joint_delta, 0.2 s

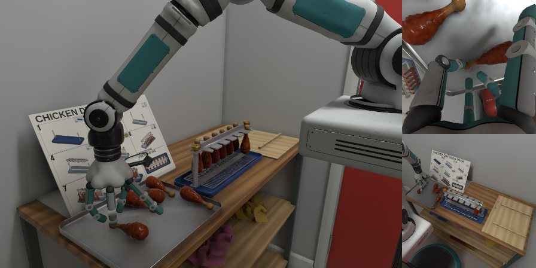R joints -39 58 81 0 41 -69, 539 387 829, 0 0 -100, -30 95 0, 34, tips 0 -25 146, 110 -36 132, 15 20 147, -14 20 147, -108 -35 133. Torso joints 745. Base. Camera 0 747 1234, 57 -76 -30, -79 -61 2

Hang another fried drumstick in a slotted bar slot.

R500500501500499500495t500503499i502500498m498497499r502497498l497499497 B500500500
